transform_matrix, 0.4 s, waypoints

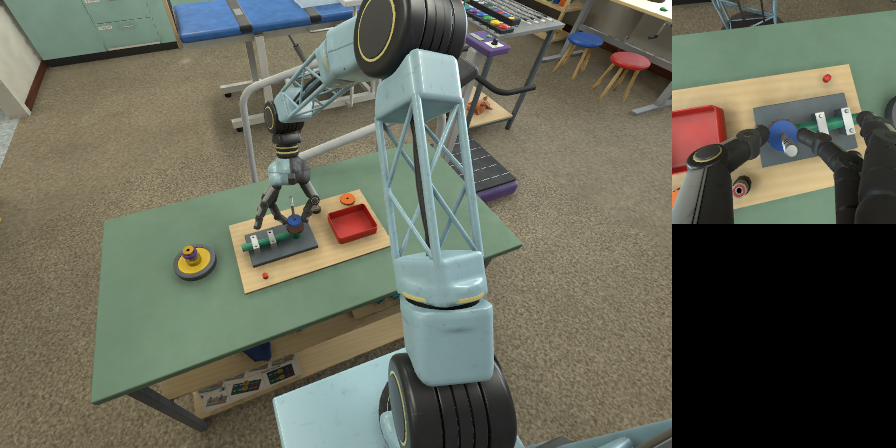R 647 76 908, -43 12 -89, 20 98 3, 35, tips 0 -31 176, 30 101 173, 0 27 177, -30 101 173. Base. Head -20 50. Camera 12 177 1629, 60 -22 -77, -34 -94 0
matrix: -0.878 0.201 -0.434 0.647 0.167 0.979 0.116 0.076 0.448 0.029 -0.893 0.908; gripper: 0.035; thumb: 0.000 -0.031 0.176; index: 0.030 0.101 0.173; middle: 0.000 0.027 0.177; ring: -0.030 0.101 0.173
base: 0.000 0.000 0.000
head: -0.349 0.874

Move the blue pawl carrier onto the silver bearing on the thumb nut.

matrix: -0.878 0.201 -0.435 0.647 0.167 0.979 0.116 0.076 0.449 0.029 -0.893 0.995; gripper: 0.019; thumb: 0.000 -0.026 0.175; middle: 0.000 0.020 0.176
head: -0.348 0.874
